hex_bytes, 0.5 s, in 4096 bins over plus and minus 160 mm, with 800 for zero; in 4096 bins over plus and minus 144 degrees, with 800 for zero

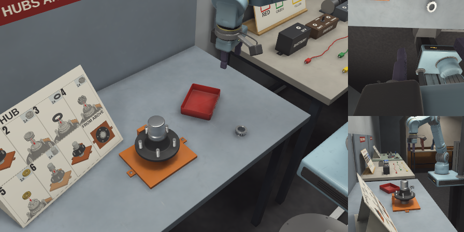R 141 539 778, 1 100 0, 58 -1 82, 72. Base. Camera 1755, 0 69 72, 100 0 0

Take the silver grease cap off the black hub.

A9739EB448037FF674000800800800
